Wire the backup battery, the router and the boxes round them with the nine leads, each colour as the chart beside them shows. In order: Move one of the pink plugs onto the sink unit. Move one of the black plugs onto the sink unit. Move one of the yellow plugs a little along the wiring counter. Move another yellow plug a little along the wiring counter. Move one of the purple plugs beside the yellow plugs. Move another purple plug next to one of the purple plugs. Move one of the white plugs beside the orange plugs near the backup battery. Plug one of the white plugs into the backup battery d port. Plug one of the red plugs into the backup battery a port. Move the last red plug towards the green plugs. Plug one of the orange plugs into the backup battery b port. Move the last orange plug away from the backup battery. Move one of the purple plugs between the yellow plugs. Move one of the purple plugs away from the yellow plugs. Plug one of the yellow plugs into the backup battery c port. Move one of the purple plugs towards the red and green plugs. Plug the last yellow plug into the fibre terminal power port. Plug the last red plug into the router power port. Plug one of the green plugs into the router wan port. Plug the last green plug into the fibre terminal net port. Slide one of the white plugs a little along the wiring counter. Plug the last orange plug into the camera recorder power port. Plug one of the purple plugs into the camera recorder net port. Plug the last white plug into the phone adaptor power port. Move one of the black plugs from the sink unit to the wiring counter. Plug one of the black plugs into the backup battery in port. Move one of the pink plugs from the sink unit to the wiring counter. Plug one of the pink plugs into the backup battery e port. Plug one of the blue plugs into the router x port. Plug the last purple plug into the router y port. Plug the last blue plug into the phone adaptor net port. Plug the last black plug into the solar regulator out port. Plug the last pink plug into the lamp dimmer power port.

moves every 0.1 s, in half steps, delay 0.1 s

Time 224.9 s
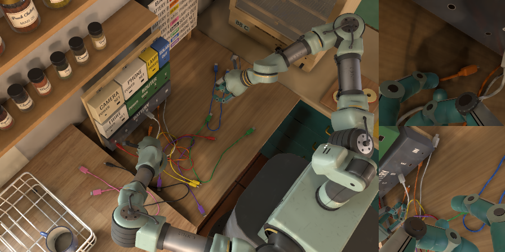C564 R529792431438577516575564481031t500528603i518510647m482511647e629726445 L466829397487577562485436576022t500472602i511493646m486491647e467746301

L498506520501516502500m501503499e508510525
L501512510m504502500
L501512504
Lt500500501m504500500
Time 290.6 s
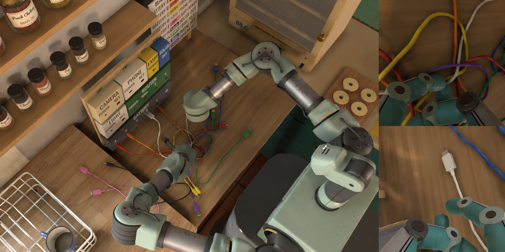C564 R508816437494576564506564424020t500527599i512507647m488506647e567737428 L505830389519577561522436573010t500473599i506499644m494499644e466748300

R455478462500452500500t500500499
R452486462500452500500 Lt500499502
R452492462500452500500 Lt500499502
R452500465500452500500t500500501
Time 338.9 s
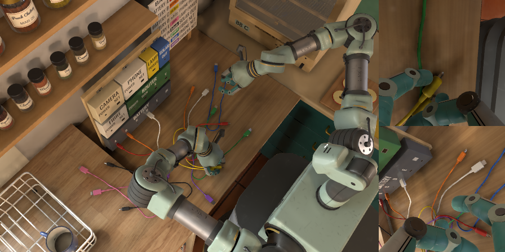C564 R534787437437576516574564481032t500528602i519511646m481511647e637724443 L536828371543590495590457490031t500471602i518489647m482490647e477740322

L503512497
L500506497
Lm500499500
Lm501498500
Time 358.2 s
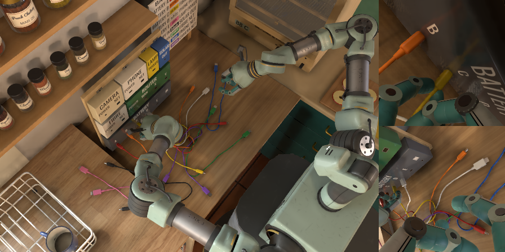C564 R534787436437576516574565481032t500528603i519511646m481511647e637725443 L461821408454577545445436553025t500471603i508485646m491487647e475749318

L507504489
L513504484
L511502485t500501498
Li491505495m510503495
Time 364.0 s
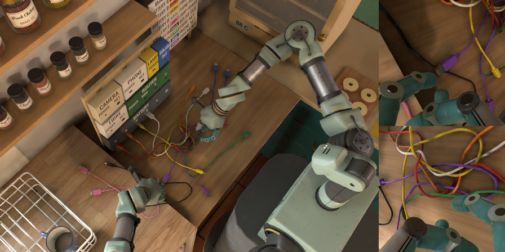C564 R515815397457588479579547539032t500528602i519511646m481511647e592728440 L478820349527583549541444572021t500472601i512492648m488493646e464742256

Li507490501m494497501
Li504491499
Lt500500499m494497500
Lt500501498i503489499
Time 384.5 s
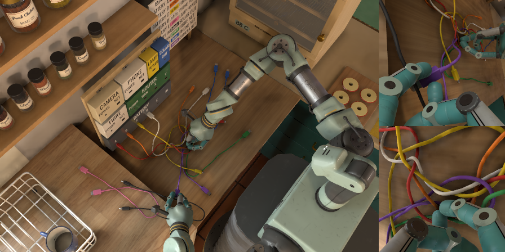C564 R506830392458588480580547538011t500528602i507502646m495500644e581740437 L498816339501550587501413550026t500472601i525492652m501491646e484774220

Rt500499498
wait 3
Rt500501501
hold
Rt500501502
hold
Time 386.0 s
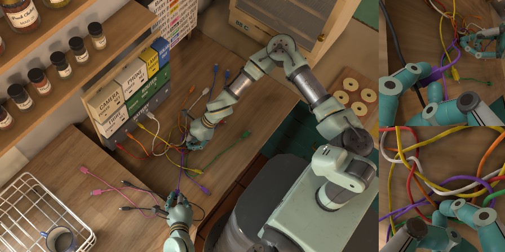C564 R506830392458588480580547538011t500528600i507502646m494500644e581740437 L498816339501550587501413550027t500472601i525492652m501491646e483774220

Rt500501501
Rt500501502
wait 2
Rt500500498
Rt500499498
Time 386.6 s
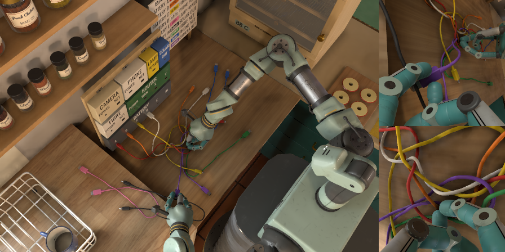C564 R506830392458588480580547538011t500528601i507502646m494500644e581740437 L498816339501550587501413550027t500472601i525492652m501491646e483774220

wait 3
Rt500500501
Rt500501501
Rt500501502
hold
hold
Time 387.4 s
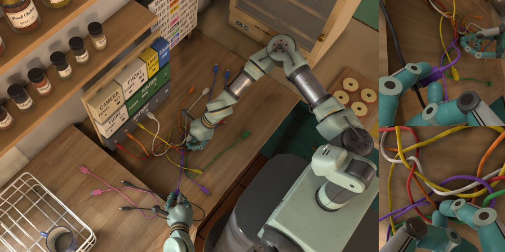C564 R506830392458588480580547538011t500528602i507502646m494500644e581740437 L498816339501550587501413550027t500471601i525492652m501491646e483774220

Rt500500498
hold
Rt500499498
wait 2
Rt500500501
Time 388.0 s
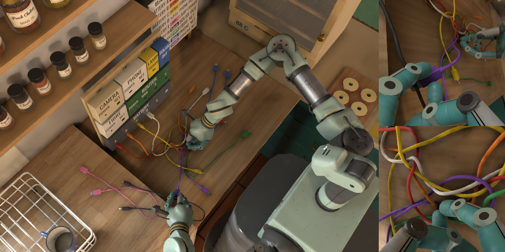C564 R506830392458588480580547538011t500528600i507502646m494500644e581740437 L498816339501550587501413550027t500471601i525492652m501491646e483774220

hold
Rt500501502
hold
hold
Rt500500498
Rt500499498
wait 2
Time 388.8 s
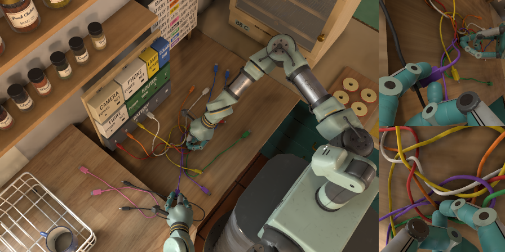C564 R506830392458588480580547538011t500528600i507502646m494500644e581740437 L498816339501550587501413550027t500471601i525492652m501491646e483774220

hold
Rt500500501
hold
Rt500501502
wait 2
Rt500500498
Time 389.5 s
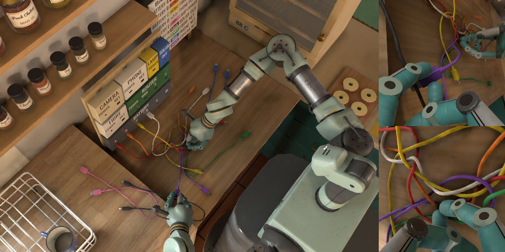C564 R506830392458588480580547538011t500528602i507502646m494500644e581740437 L498816339501550587501413550027t500471601i525492652m501491646e483774220

Rt500499498
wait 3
Rt500500501
hold
Rt500501502
hold
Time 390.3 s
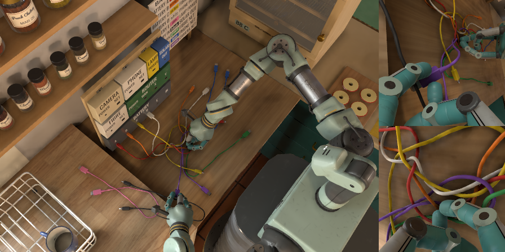C564 R506830392458588480580547538011t500528601i507502646m494500644e581740437 L498816339501550587501413550027t500471601i525492652m501491646e483774220

hold
Rt500500498
hold
Rt500499498
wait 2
Rt500500501
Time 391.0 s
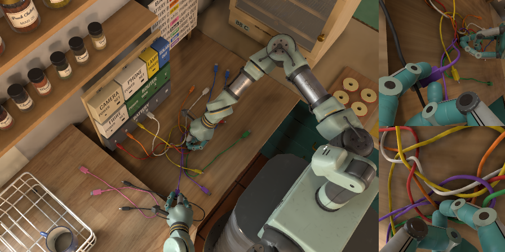C564 R506830392458588480580547538011t500528600i507502646m494500644e581740437 L498816339501550587501413550027t500471601i525492652m501491646e483774220

hold
Rt500501502
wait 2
Rt500500498
Rt500499498
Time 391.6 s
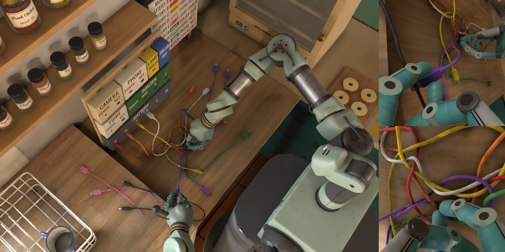C564 R506830392458588480580547538011t500529601i507502646m494500644e581740437 L498816339501550587501413550027t500472601i525492652m501491646e483774220

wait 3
Rt500500501
hold
Rt500501502
hold
hold
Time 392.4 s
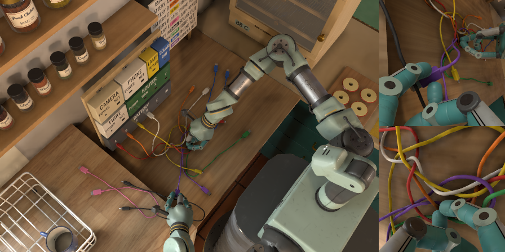C564 R506830392458588480580547538011t500528602i507502646m494500644e581740437 L498816339501550587501413550027t500472601i525492652m501491646e483774220

Rt500500498
Rt500499498
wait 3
Rt500500501
hold
Rt500501502
hold
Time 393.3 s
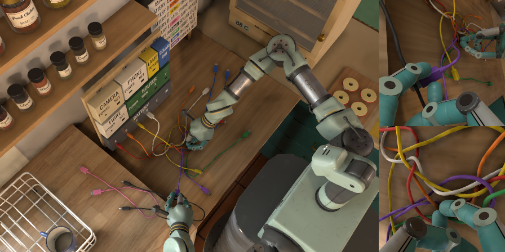C564 R506830392458588480580547538011t500528601i507502646m494500644e581740437 L498816339501550587501413550027t500472601i525492652m501491646e483774220

hold
Rt500500498
hold
Rt500499498
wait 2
Rt500500501
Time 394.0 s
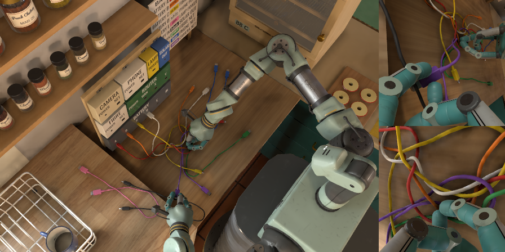C564 R506830392458588480580547538011t500528600i507502646m494500644e581740437 L498816339501550587501413550027t500472601i525492652m501491646e483774220

hold
Rt500501502
hold
hold
Rt500500498
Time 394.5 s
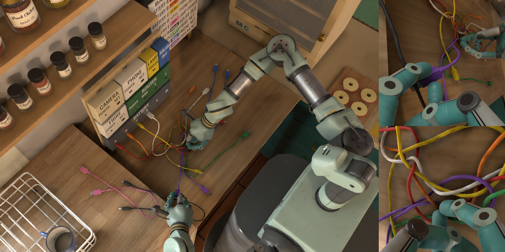C564 R506830392458588480580547538011t500529601i507502646m494500644e581740437 L498816339501550587501413550027t500472601i525492652m501491646e483774220

Rt500499498
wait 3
Rt500500501
hold
Rt500501502 L504496502502500499500
L505494503507500499500e510518497
L507494505513498500500e524536488
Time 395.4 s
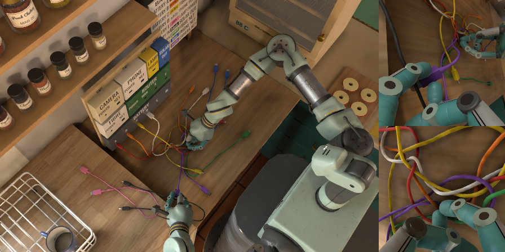C564 R506830392458588480580547538011t500528602i507502646m494500644e581740437 L498816339501550587501413550027t500471601i525492652m501491646e484775220

Rt500500498 L509492505521496500500e546562480
Rt500499498 L511490507528496500500e562576474
L511488507534494500500e576588473
L511486507540494501500e583590475
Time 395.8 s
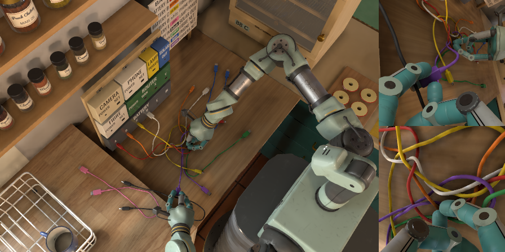C564 R506830392458588480580547538011t500528600i507502646m494500644e581740437 L499814341501539592500408539027t500472601i525492652m501491646e492785217

L512486508543492501500e588590481
Rt500500501 L512486508543492501500e588586489
L512488508537494500500e576574497
Rt500501502 L511490507530494501500
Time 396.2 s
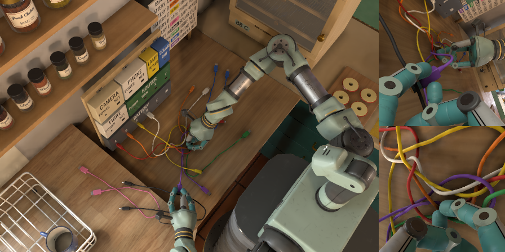C564 R506830392458588480580547538011t500528601i507502646m494500644e581740437 L501812342497518598499402518027t500471601i525492652m501491646e506798214

L508492504520496502500
hold
Rt500500498
hold
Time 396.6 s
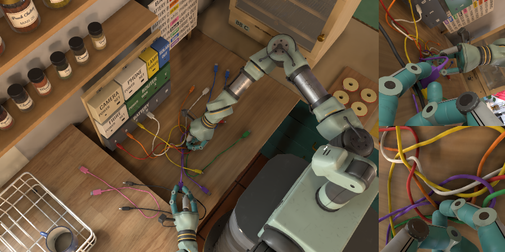C564 R506830392458588480580547538011t500529602i507502646m494500644e581740437 L502811343495507600500400507027t500472601i525492652m501491646e511803214

Rt500499498
hold
hold
Rt500500501
hold
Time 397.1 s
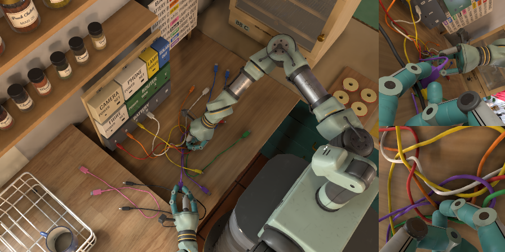C564 R506830392458588480580547538011t500528600i507502646m494500644e581740437 L502811343495507600500400507027t500472601i525492652m501491646e511803214

Rt500501502 L503496503
hold
hold
Rt500500498 L503498500
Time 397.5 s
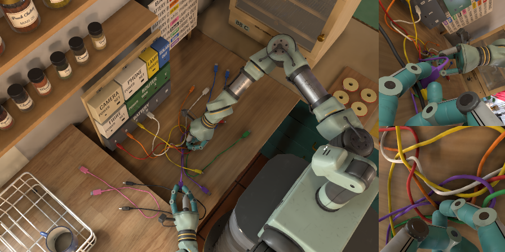C564 R506830392458588480580547538011t500529602i507502646m494500644e581740437 L502811343495507600500400507027t500471601i525492652m501491646e511804214

Rt500499498
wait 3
Rt500500501
hold
Rt500501502
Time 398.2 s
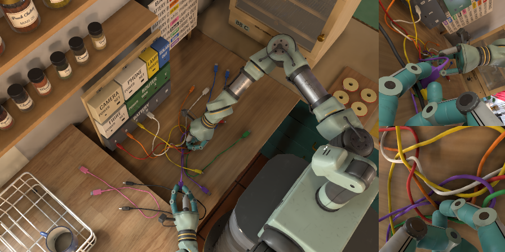C564 R506830392458588480580547538011t500528601i507502646m494500644e581740437 L502811343495507600500400507027t500472601i525492652m501491646e511804214

hold
hold
Rt500500498
Rt500499498
hold
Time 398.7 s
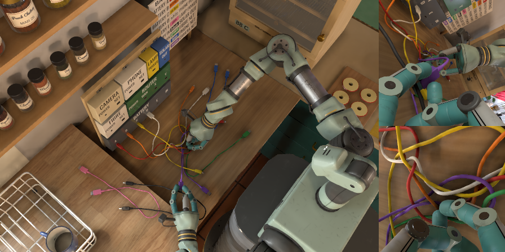C564 R506830392458588480580547538011t500529601i507502646m494500644e581740437 L502811343495507600500400507027t500472601i525492652m502491646e511804214

hold
hold
Rt500500501
hold
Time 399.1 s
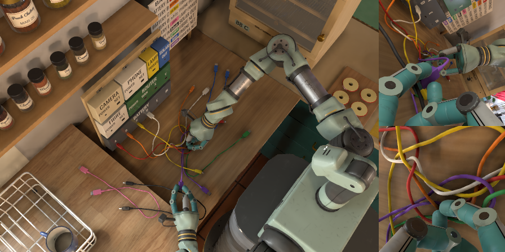C564 R506830392458588480580547538011t500528600i507502646m494500644e581740437 L502811343495507600500400507027t500471601i525492652m502491646e511804214

Rt500501502
hold
hold
Rt500500498
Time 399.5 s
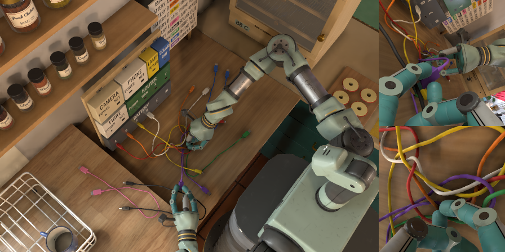C564 R506830392458588480580547538011t500528602i507502646m494500644e581740437 L502811343495507600500400507026t500472601i524492652m502490646e511804214

hold
Rt500499498
hold
hold
Rt500500501
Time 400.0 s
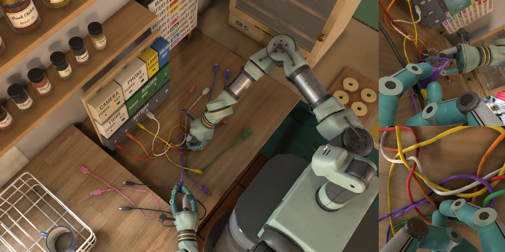C564 R506830392458588480580547538011t500528600i507502646m494500644e581740437 L502811343495507600500400507026t500471601i524492652m502490646e511804214

hold
Rt500501502
hold
hold
Rt500500498
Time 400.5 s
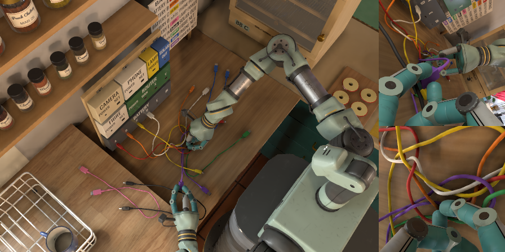C564 R506830392458588480580547538011t500529601i507502646m494500644e581740437 L502811343495507600500400507026t500471601i524492652m502490646e511804214

Rt500499498
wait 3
Rt500500501
hold
Rt500501502
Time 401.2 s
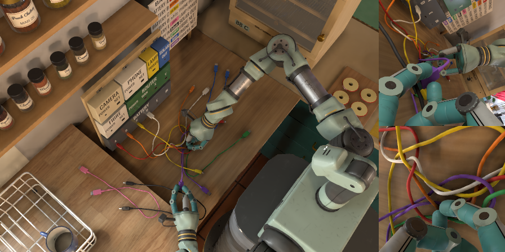C564 R506830392458588480580547538011t500528601i507502646m494500644e581740437 L502811343495507600500400507026t500472601i524492652m502490646e511804214

hold
hold
Rt500500498
Rt500499498
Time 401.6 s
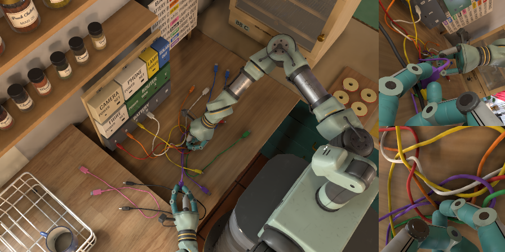C564 R506830392458588480580547538011t500529602i507502646m494500644e581740437 L502811343495507600500400507026t500471601i524493652m502490646e511804214

hold
hold
hold
Rt500500501
hold
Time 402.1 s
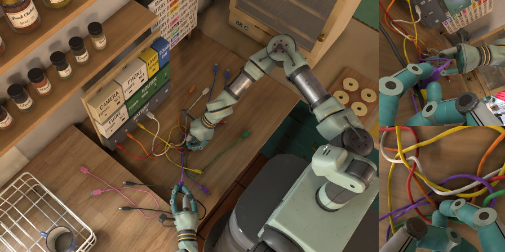C564 R506830392458588480580547538011t500528601i507502646m494500644e581740437 L502811343495507600500400507026t500472601i524493651m502490646e511804214

Rt500501502
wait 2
Rt500500498
hold
Rt500499498
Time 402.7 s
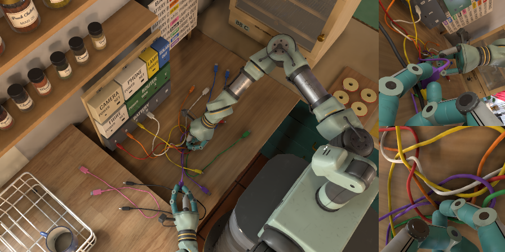C564 R506830392458588480580547538011t500528600i507502646m494500644e581740437 L502811343495507600500400507026t500472601i524493651m502490646e511804214

hold
hold
Rt500500501
hold
Rt500501502
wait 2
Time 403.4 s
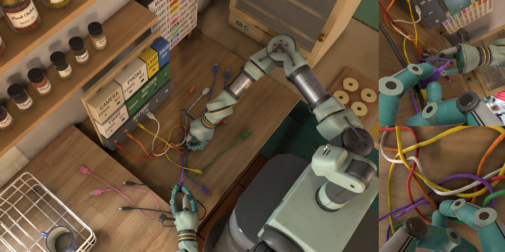C564 R506830392458588480580547538011t500528602i507502646m494500644e581740437 L502811343495507600500400507026t500471601i523493651m502490646e511804214

Rt500500498
Rt500499498
Lt500500499
hold
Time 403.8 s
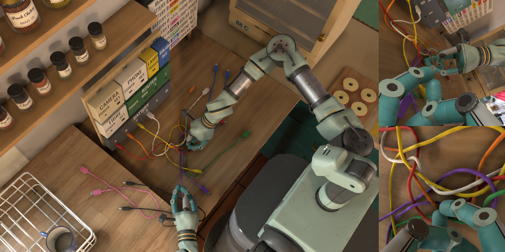C564 R506830392458588480580547538011t500528600i507502646m494500644e581740437 L502811343495507600500400507023t500472601i519492651m507493643e511804214

Lt500501500
Rt500500501 Lt500500501
Lt500500502
R503492500t500501502 L497492500496500498500
R503482497 L493486501489502499500
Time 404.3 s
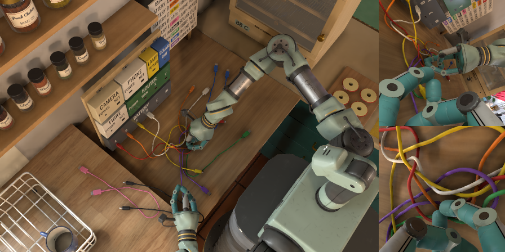C564 R506830392458588480580547538011t500528601i507502646m494500644e581740437 L502811343495507600500400507023t500472602i519492651m507493643e511803214

R502464496500496500500 L482472500479502500500e450462506
R501448492500490500500t500500499 L472460500467502499500t500500498e429446512
R497444484500480503500t500499498 L464448501459504498500e413434521
R495448475498468504500 L462442501452504499500e398418534
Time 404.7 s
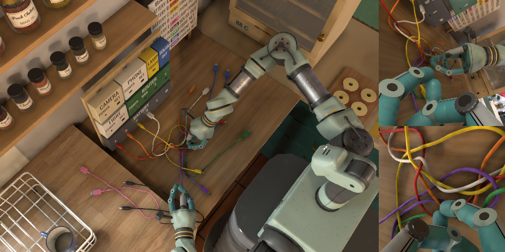C564 R506825392459588478579547540012t500529602i507503646m494501645e582735437 L498807343496519598499402519023t500472601i519492651m507493643e502796216

R492458465497458505500 L459440501449504498500
R489464462497452505500 L457438499449504501500
R488472458495450507500 L450434493452498499500t500500501
R490476457494448505500t500501501 L443430482456494500500
